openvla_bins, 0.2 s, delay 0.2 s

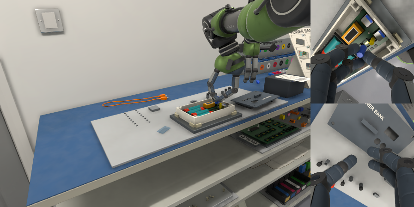R 373 -104 761, 7 93 36, -22 36 -91, 16, tips 0 -17 145, 12 16 147, -12 16 146. L 216 -22 647, -18 91 38, 91 30 -29, 0, tips 0 9 145, 12 -12 147, -12 -3 144. Base. Camera 308, -7 -93 -36

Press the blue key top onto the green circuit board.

128 128 128 128 128 128 33 128 128 128 128 128 128 128 128 128 128 128 128 128 128 128 0 128 128 128 128 128 128 128 128 128 128 128 128
